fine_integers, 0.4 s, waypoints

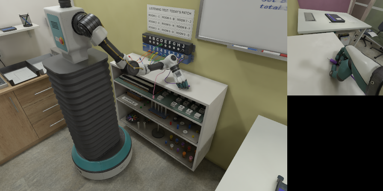R 445 -574 856, 31 -33 -89, -67 -74 4, 11, tips 18 29 105, 18 66 107, 6 43 74, -10 40 66, -21 39 59. Base. Camera -524 -1075 1549, 59 56 -58, 67 -74 -3
44514,-57393,85610,26812,-10261,6149,1056,1848,2906,10535,1755,6577,10741,603,4348,7403,-975,4022,6580,-2138,3914,5936,0,0,0

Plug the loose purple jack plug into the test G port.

44425,-57423,85264,26827,-10247,6051,321,1744,3305,10640,1866,5858,10761,571,4365,7387,-982,4056,6506,-2110,3925,5926,-2,-18,0
